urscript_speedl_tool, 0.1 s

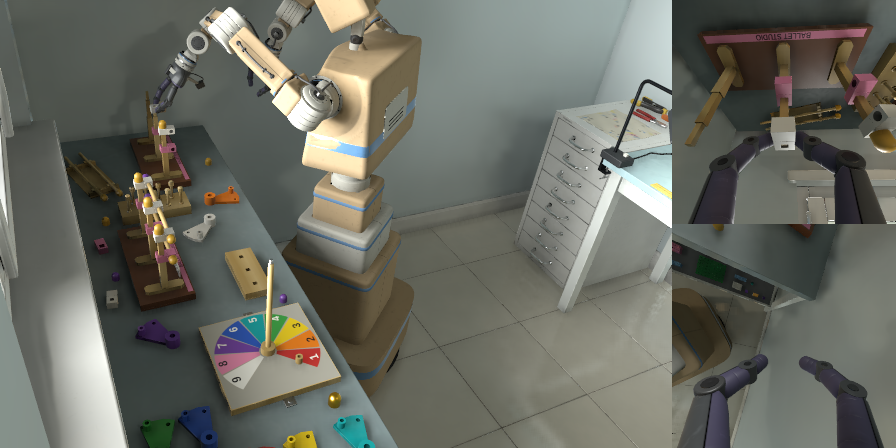R -197 870 1968, -33 93 16, -61 -34 72, 35, tips 0 -27 146, 0 25 146. L -467 848 1724, -53 82 -21, 41 3 -91, 17, tips 0 17 144, 0 -16 145. Base. Camera 1051, 5 58 81, 100 -9 0

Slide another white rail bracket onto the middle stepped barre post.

speedl(in_tool([0.000, 0.000, 0.000, 0.00, 0.00, 0.00]), a=5) # right
rq_move(184) # right
set_thumb([0.000, 0.000, 0.000]) # right
set_index([0.000, 0.000, 0.000]) # right
speedl(in_tool([0.021, 0.001, 0.034, 0.00, 0.00, 0.00]), a=5) # left
rq_move(251) # left
set_thumb([0.000, 0.000, 0.000]) # left
set_index([0.000, 0.000, 0.000]) # left
set_base([0.000, 0.000, 0.00])
